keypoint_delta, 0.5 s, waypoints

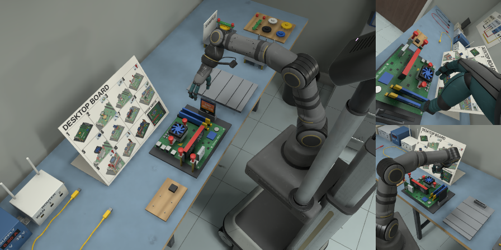R 49 956 890, 0 100 0, -72 0 -70, 62, tips 13 2 104, 20 76 105, 5 77 105. Base. Camera 1157, 0 79 61, 100 0 0

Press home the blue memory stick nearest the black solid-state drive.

done
